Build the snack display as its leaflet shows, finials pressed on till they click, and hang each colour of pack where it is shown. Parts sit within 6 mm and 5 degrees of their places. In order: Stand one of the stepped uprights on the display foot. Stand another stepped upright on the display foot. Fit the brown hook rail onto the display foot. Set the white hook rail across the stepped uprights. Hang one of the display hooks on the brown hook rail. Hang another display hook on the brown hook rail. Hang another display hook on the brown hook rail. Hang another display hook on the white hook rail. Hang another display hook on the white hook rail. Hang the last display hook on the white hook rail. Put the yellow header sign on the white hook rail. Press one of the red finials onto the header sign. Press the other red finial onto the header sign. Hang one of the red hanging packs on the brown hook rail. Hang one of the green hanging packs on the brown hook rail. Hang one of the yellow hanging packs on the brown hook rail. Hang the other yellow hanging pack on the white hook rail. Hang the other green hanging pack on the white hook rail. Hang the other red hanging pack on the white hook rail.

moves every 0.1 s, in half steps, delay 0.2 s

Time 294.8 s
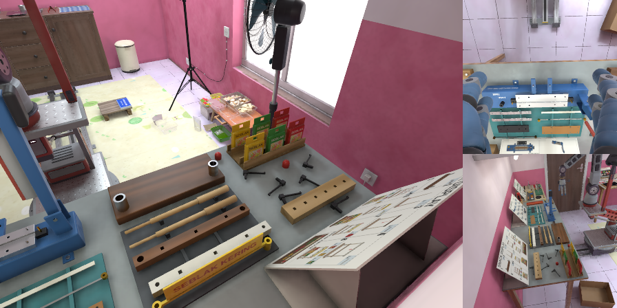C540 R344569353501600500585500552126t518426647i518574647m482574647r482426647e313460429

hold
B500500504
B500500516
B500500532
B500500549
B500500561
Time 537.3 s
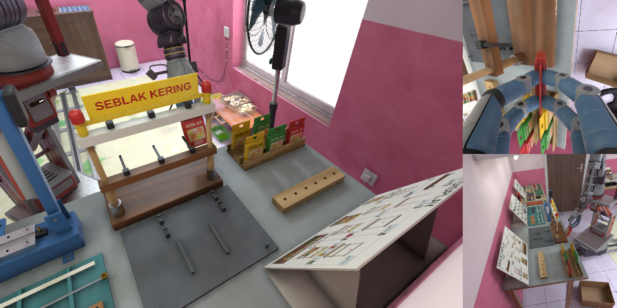C540 R466594409521591465455540579000t518495647i518508647m482507646r482494646e408454434

R498512455
R503504476
hold
hold
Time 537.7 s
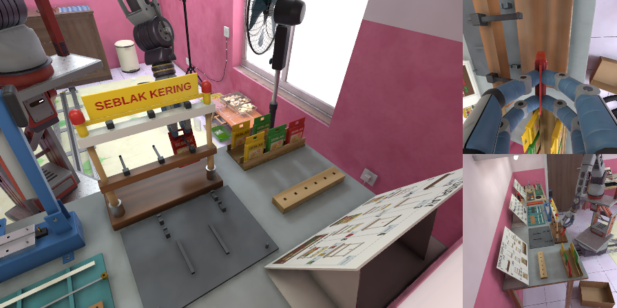C540 R463598397521592466454540579000t518495647i518508647m482507646r482494646e409457428

hold
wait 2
R503500500
hold
hold
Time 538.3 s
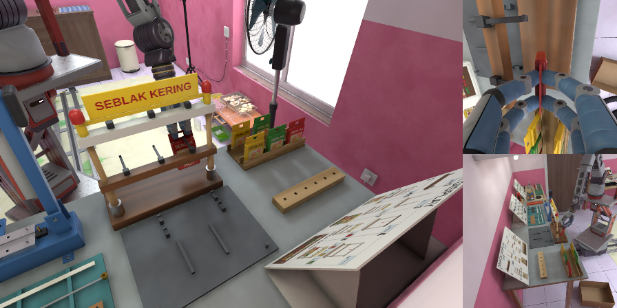C540 R463598397521591465454540579000t518495647i518508647m482507646r482494646e409457428

hold
R504498492494498499500
R511498485492496499500
R513496484492496499500
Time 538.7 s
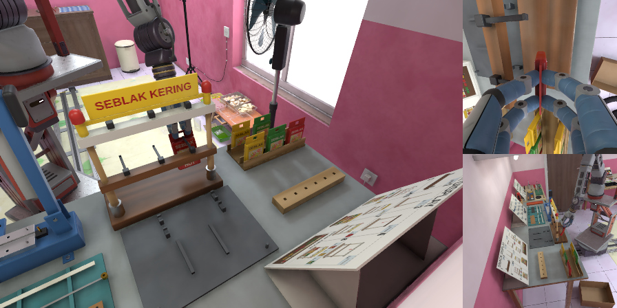C540 R464598396521591464454541579000t518495647i518508647m482507646r482494646e409457428

R510496486492498496500
R508498487491500494500
R507502485491500494500
R508506487491500494500
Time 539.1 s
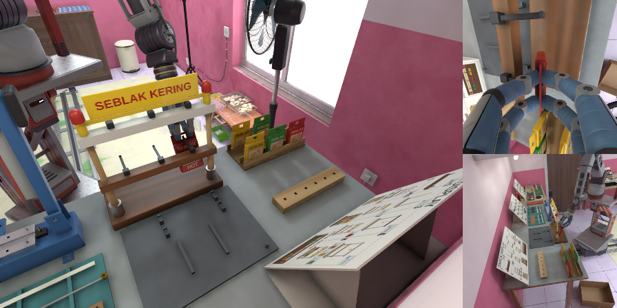C540 R466598393524588459454547575000t518495647i518508647m482507646r482494646e410458428

R505510489492500496500
R504508495
R502504499497500500500
hold
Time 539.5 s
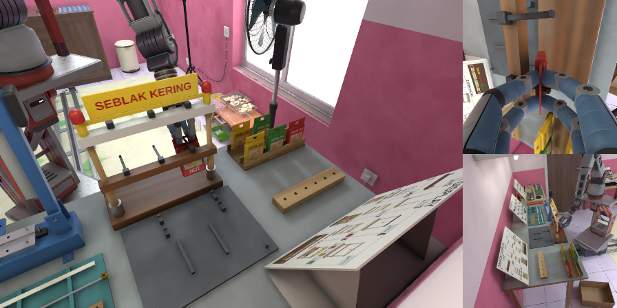C540 R467599391526585455455552573000t518495647i518508647m482507646r482494646e412460427

R500500500
hold
Rt500506497i500493497m500494497r500506497
R502500499499500498500t500501500i500499500m500499500r500501500
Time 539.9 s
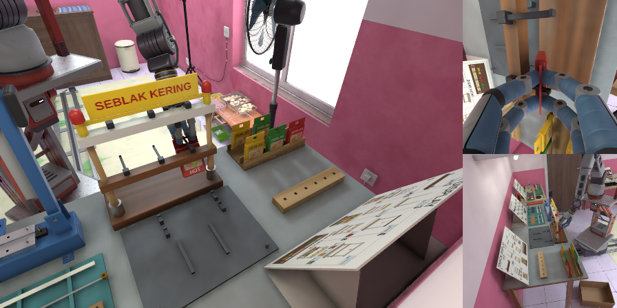C540 R467599391526585455455552572000t518495647i518508647m482507646r482494646e412460428

R502500496496500498500t500499500i500501500m500501500r500499500
R504502495495500496500
R505502494494502495500t500499499i500501499m500501499r500499499
R505500494492502496500t500499500
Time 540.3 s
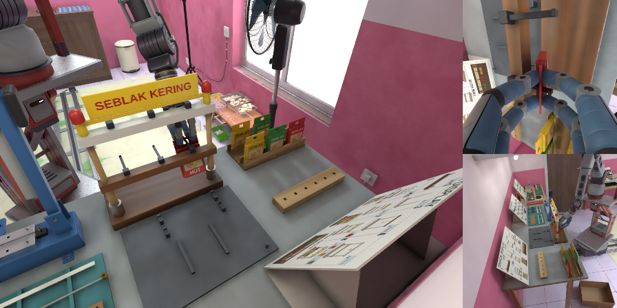C540 R468599390527584453456555571001t518493648i518510647m482509647r482492646e413461428

R504500492492502496500t500495500i500505500m500505500r500495500
R504500492492500496500t500490499i500508500m500509500r500491500
Rt500492499i500506500
Rt500496500i500503500m500504501r500496501
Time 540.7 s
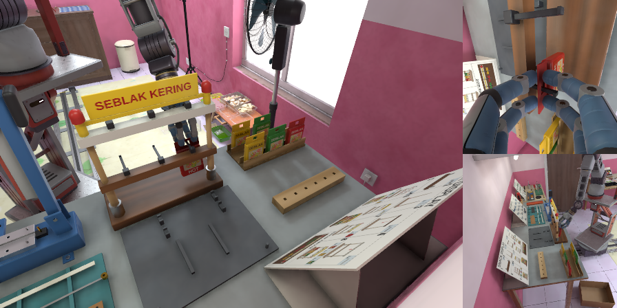C540 R469599388529580448459559569010t518488647i518514647m482513646r482488646e414462428

R500498500
R500496503i500499500m500499500
R497490507r500501500
R494484512
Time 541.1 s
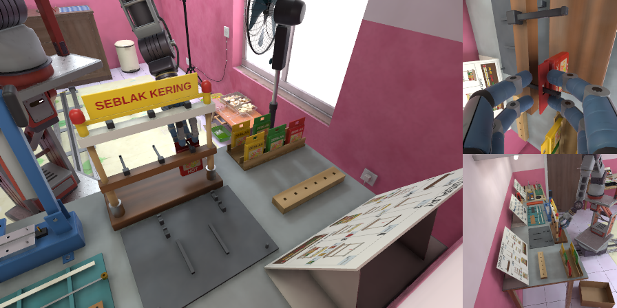C540 R469599389530580448459560568017t518484647i518517647m482517647r482483647e414462429

R490474524503500500500m500499500
R485468542505500504500
R491466560509500506500
R502470572513500508500
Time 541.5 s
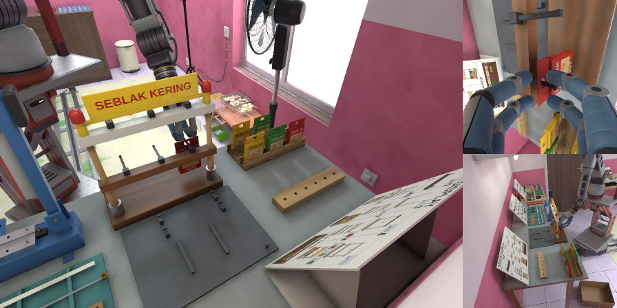C540 R467594393529581449458559569016t518484647i518516647m482516646r482484647e411457432

R519480577516500509500
R538492576518500509500
R561506570520500511500
R582516562520500511500
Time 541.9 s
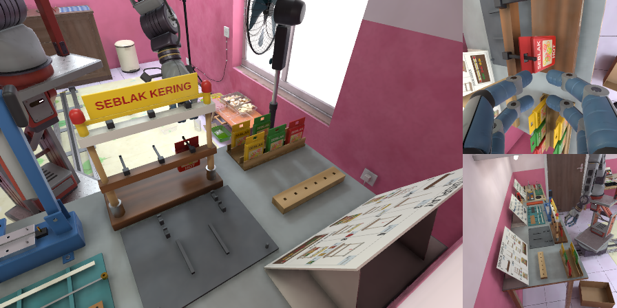C540 R470590408525587457455549575016t518484647i518516647m482516646r482484647e408454439

R597524559520500511500
R602528558520500511500
R604528559520500511500
R607526559520500511500
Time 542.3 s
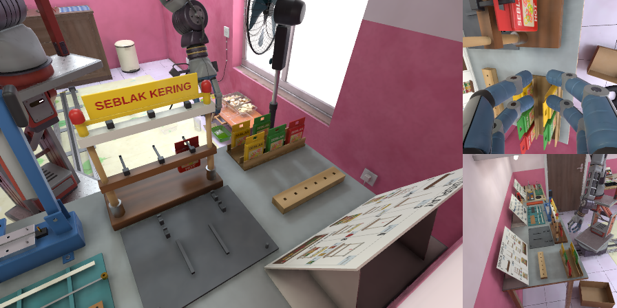C540 R488594421518594469452535580016t518484647i518516647m482516646r482484647e416463442

R608522557522500511500
R607520552525500512500
R601520544526498513500
R592520534525498512500
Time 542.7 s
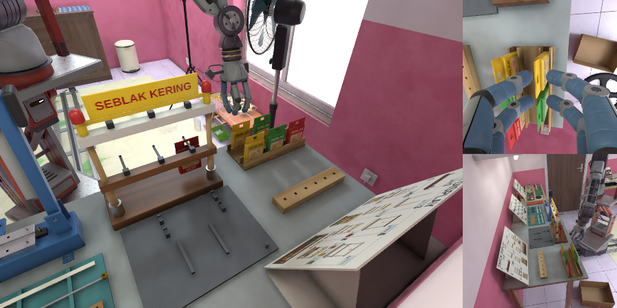C540 R509599433509598484450519584016t518484647i518516647m482516646r482484647e428480444

R578518521521500510500
R563514510516500506500
R541512503509500503500
R519506499506500501500
